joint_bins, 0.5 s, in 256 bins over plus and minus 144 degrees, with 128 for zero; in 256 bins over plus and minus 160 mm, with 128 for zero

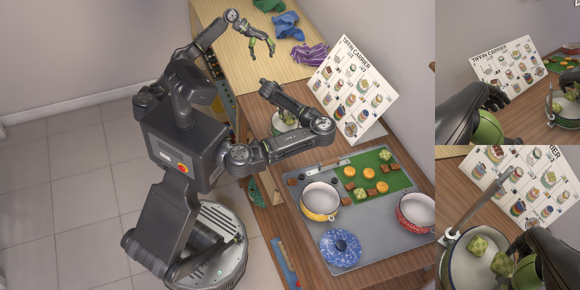R joints 95 38 -98 114 59 -105 106, 471 -191 920, -9 -12 -99, 82 -58 0, 20, tips 15 22 124, 14 70 125, 7 45 64, -10 42 57, -22 41 52. L joints 81 16 -41 52 92 -83 -15, 606 40 1067, -24 -39 -89, -60 78 -19, 60, tips 15 -9 125, 21 -85 125, 4 -84 125, -12 -85 122, -27 -87 109. Torso joints 368. Base. Camera -630 -669 2286, 47 38 -80, 59 -81 -4

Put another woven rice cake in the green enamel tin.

129 127 126 128 129 129 130 14 127 128 128 129 128 128 128 128 128 128 129 127 128 128 128 128 128 128 128 128 128 128 160 128 128 128 128 128 128 128 128 128 128 128 128 128 128 128 128 128 128 128
